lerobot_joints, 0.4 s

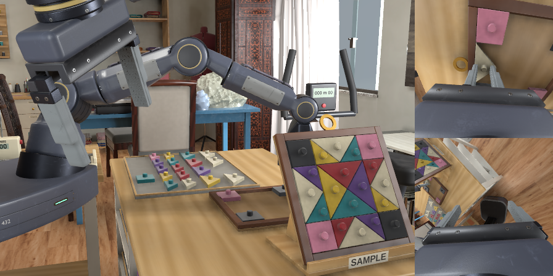R joints 6 43 9 42 -3 96 -3, 603 -236 1125, 0 39 -92, 4 -92 -39, 110. L joints 21 63 -17 43 -3 65 -71, 595 487 836, 0 0 -100, -70 -71 0, 28. Torso joints 530. Base. Camera 919 -591 1197, -48 86 -19, 87 49 -1
{"right_j1.pos": 6.3, "right_j2.pos": 43.0, "right_j3.pos": 8.6, "right_j4.pos": 41.8, "right_j5.pos": -3.1, "right_j6.pos": 95.5, "right_j7.pos": -2.7, "right_grip.pos": 100, "left_j1.pos": 21.3, "left_j2.pos": 62.6, "left_j3.pos": -17.1, "left_j4.pos": 43.3, "left_j5.pos": -2.9, "left_j6.pos": 65.4, "left_j7.pos": -71.5, "left_grip.pos": 25, "t1.pos": 530.4, "forward.pos": 0.0, "left.pos": 0.0, "turn_left.pos": 0.0}

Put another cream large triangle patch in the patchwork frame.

{"right_j1.pos": 6.4, "right_j2.pos": 42.9, "right_j3.pos": 8.6, "right_j4.pos": 41.9, "right_j5.pos": -3.1, "right_j6.pos": 95.4, "right_j7.pos": -2.7, "right_grip.pos": 100, "left_j1.pos": 20.1, "left_j2.pos": 57.3, "left_j3.pos": -18.2, "left_j4.pos": 46.8, "left_j5.pos": -2.5, "left_j6.pos": 67.2, "left_j7.pos": -71.5, "left_grip.pos": 25, "t1.pos": 530.7, "forward.pos": 0.1, "left.pos": 0.0, "turn_left.pos": 0.0}
